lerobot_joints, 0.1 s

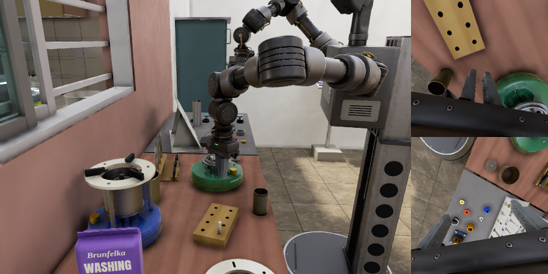R joints 140 11 -131 104 -50 41 -142, 500 -133 353, 0 0 -100, 62 78 0, 110. L joints 108 53 -122 109 -70 5 15, 473 397 130, 0 -1 -100, 79 -62 0, 14. Torso joints 660. Base. Camera 299 1251 542, 24 -92 -31, -97 -26 0
{"right_j1.pos": 140.5, "right_j2.pos": 11.0, "right_j3.pos": -131.3, "right_j4.pos": 104.2, "right_j5.pos": -49.7, "right_j6.pos": 40.9, "right_j7.pos": -142.0, "right_grip.pos": 100, "left_j1.pos": 107.5, "left_j2.pos": 53.5, "left_j3.pos": -122.1, "left_j4.pos": 109.1, "left_j5.pos": -69.6, "left_j6.pos": 4.5, "left_j7.pos": 15.2, "left_grip.pos": 12, "t1.pos": 659.6, "forward.pos": 0.0, "left.pos": 0.0, "turn_left.pos": 0.0}

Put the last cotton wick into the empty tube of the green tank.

{"right_j1.pos": 140.5, "right_j2.pos": 11.0, "right_j3.pos": -131.3, "right_j4.pos": 104.2, "right_j5.pos": -49.7, "right_j6.pos": 40.9, "right_j7.pos": -142.0, "right_grip.pos": 100, "left_j1.pos": 108.1, "left_j2.pos": 59.6, "left_j3.pos": -123.3, "left_j4.pos": 105.9, "left_j5.pos": -70.5, "left_j6.pos": 4.4, "left_j7.pos": 6.5, "left_grip.pos": 12, "t1.pos": 659.7, "forward.pos": 0.0, "left.pos": 0.0, "turn_left.pos": 0.0}
